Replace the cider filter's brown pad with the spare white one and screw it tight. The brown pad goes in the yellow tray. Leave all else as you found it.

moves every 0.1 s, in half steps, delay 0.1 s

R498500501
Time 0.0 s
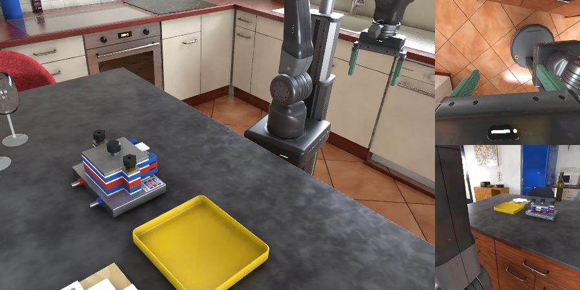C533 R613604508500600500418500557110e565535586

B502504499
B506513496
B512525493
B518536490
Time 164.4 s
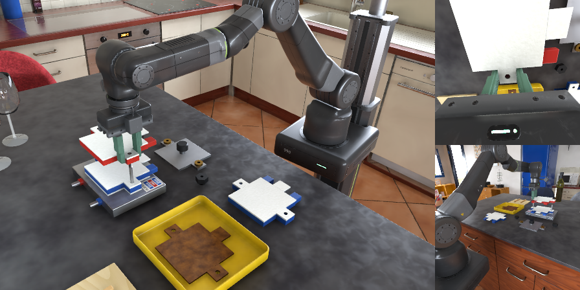C533 R452629434500600499574500567032e531550478

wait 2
R503500501501500502500
R503504501
R503506501
R501508502
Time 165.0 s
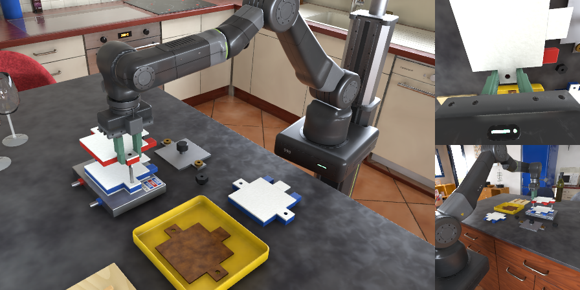C533 R452630434500600500574500567032e531550478

R501508502503500501500
R502506499504500500500
R504506498507500501500
R503506501509498500500
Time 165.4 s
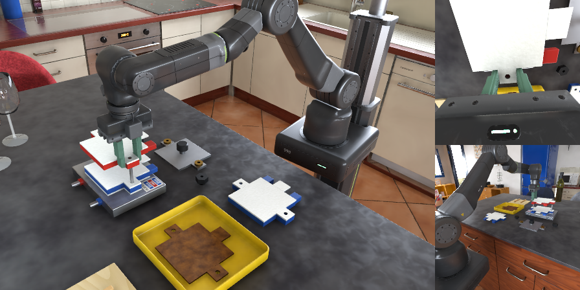C533 R451632434500600502574499567032e531551477

R503508501509498500500
R502510499
R502510499
R502508499
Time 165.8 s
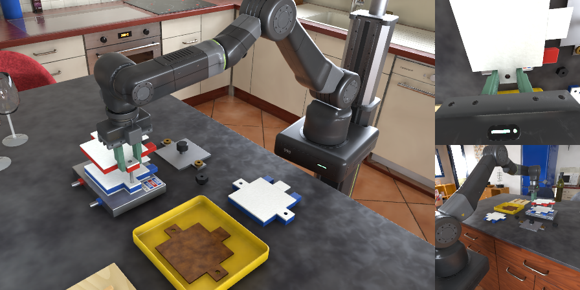C533 R451635434501600507574495567032e530554475

R503508501
R502508504500500500500
R503506505
R503506505
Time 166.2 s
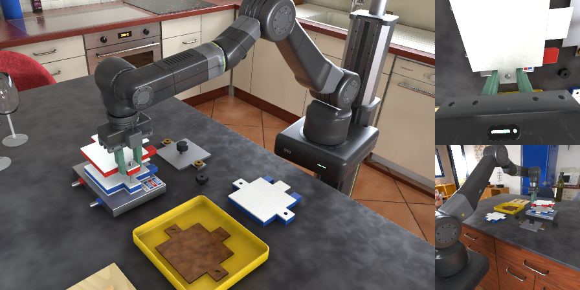C533 R451637434501600506574495567032e529554475

R504508503
R504508503
R504508503498502501500
R503506501492500502500
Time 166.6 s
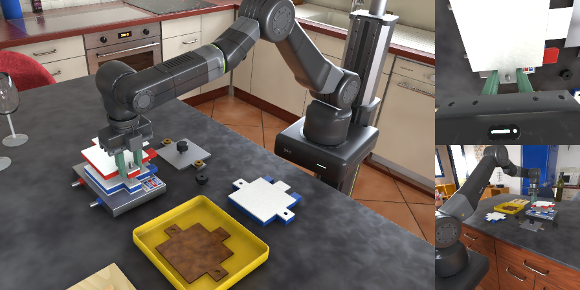C533 R451639434501600506574496567032e529555475

R503502501489498501500
R503504501494500501500
R503506501
R503508501
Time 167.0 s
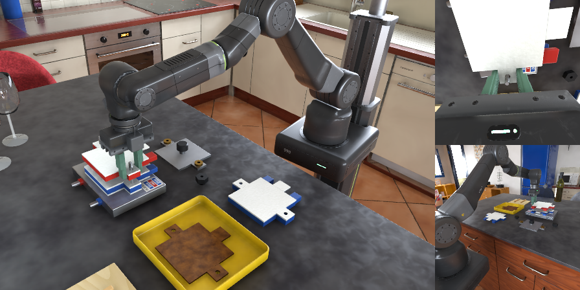C533 R451641434500600500574500567032e529553476

R503508501
R503508501
R503506501
R503506501
